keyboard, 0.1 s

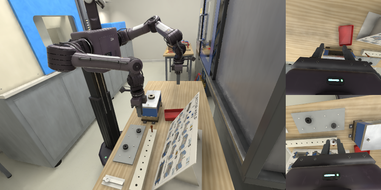R -64 461 615, 0 100 0, 26 0 97, 22. L 203 385 846, 0 100 0, -24 0 -97, 62. Base. Camera 624, -5 49 87, 99 10 0

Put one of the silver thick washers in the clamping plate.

R> d9 r7 w22 x22
